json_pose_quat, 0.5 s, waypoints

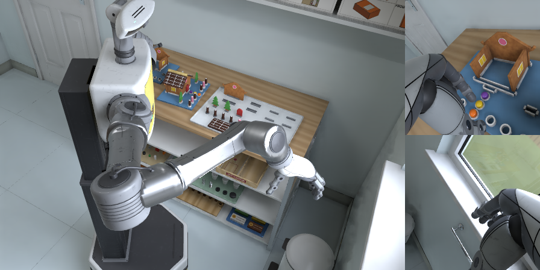R 542 -443 496, 0 0 -100, 100 0 0, 104, tips 9 -10 133, 25 112 135, 7 113 135, -11 113 131. L 34 769 113, 17 9 -98, 42 -91 -1, 18, tips 15 -26 134, 16 -75 136, 7 -47 80, -11 -43 71. Base. Camera 251 -1039 1265, 5 72 -69, 100 -3 4
{"right": {"position": [0.542, -0.443, 0.496], "rotation": [0.001, -0.707, -0.707, 0.000], "gripper": 0.104, "thumb": [0.009, -0.010, 0.133], "index": [0.025, 0.112, 0.135], "middle": [0.007, 0.113, 0.135], "ring": [-0.011, 0.113, 0.131]}, "left": {"position": [0.034, 0.769, 0.113], "rotation": [0.026, -0.972, -0.214, -0.093], "gripper": 0.018, "thumb": [0.015, -0.026, 0.134], "index": [0.016, -0.075, 0.136], "middle": [0.007, -0.047, 0.080], "ring": [-0.011, -0.043, 0.071]}, "base": [0.000, 0.000, 0.000]}

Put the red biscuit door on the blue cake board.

{"right": {"position": [0.543, -0.443, 0.496]}, "left": {"position": [0.151, 0.693, 0.172], "rotation": [0.015, -0.991, -0.107, -0.072], "gripper": 0.019, "thumb": [0.014, -0.027, 0.134], "middle": [0.006, -0.047, 0.080]}}
